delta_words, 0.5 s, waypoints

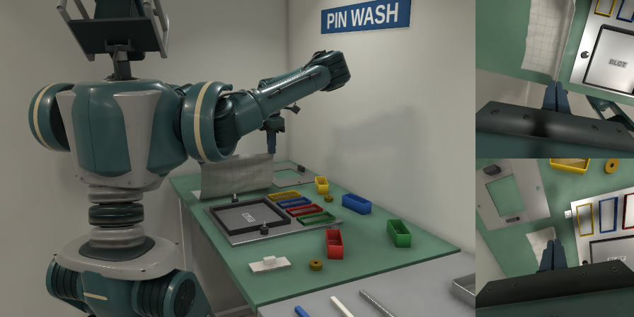R 101 332 1284, 2 99 12, 35 10 -93, 2. L -129 334 1197, 14 98 16, 35 10 -93, 2. Base. Camera 484, -1 27 96, 100 4 0

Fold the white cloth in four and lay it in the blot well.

R right 11 down 27 near 27 tipaway 0 close 2 L right 9 down 27 near 28 tipaway 0 close 1 B500500500
